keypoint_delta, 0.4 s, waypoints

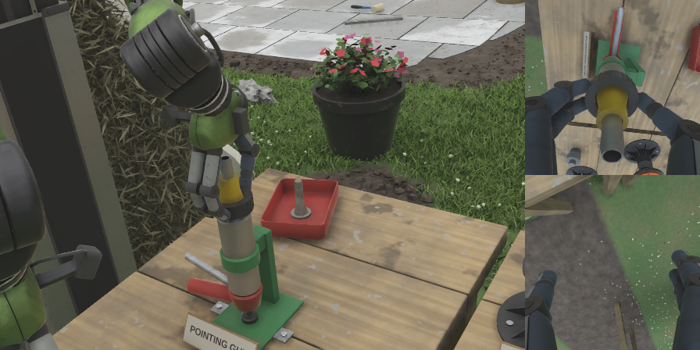R -243 415 373, 5 100 -7, 61 -8 -79, 126, tips 0 -75 146, 12 74 147, -12 74 147. L -88 414 695, 0 100 0, 53 0 85, 49, tips 0 34 145, 12 -32 146, -12 -33 146. Camera 640, -5 48 87, 99 11 0

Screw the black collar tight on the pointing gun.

R500500500 L500500500510501466487501534t500484496i500512498m500513498
